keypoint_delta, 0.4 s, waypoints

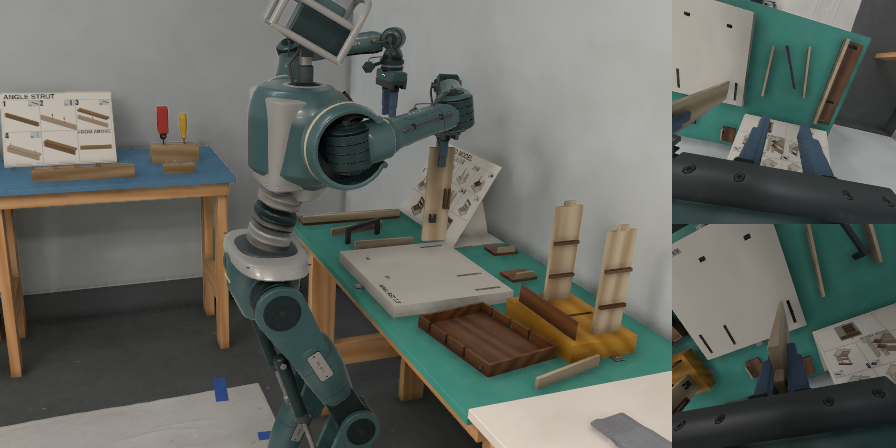R 304 457 1907, -1 100 -1, -21 1 98, 9. L 167 350 2066, 0 100 0, -35 -1 94, 36. Base. Camera 744, 1 32 95, 100 -3 0

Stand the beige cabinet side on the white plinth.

R496518521503500512502500493 L500500500500500499500499499 B500500500
